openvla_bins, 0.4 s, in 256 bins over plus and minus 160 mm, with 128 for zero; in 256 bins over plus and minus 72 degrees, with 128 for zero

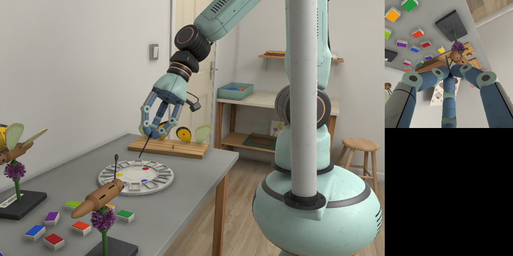R -98 8 770, -39 90 -21, 18 -14 -97, 4, tips 0 -8 147, 10 6 147, -8 5 146. Base. Camera 1299, 4 -96 -29

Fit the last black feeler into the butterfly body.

111 152 92 128 122 130 0 128 128 128 127 129 128 128 128 128 128 128 128
